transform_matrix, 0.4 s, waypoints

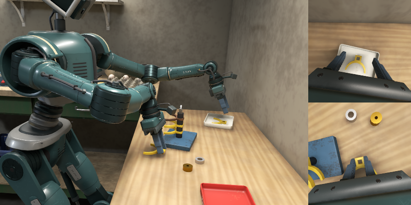R 425 -55 25, 33 -4 -94, -14 -99 0, 25. L 673 354 79, 42 -6 -90, -13 -99 0, 80. Base. Camera 539 -948 441, -16 95 -27, 98 17 4
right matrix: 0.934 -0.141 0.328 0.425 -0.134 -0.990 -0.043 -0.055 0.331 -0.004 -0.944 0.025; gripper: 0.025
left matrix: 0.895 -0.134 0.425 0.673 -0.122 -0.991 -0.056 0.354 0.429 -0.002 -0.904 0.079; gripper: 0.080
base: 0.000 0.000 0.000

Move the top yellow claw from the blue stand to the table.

right matrix: 0.934 -0.140 0.330 0.426 -0.134 -0.990 -0.042 -0.055 0.332 -0.004 -0.943 0.014; gripper: 0.000
left matrix: 0.895 -0.134 0.425 0.673 -0.121 -0.991 -0.056 0.354 0.428 -0.002 -0.904 0.079
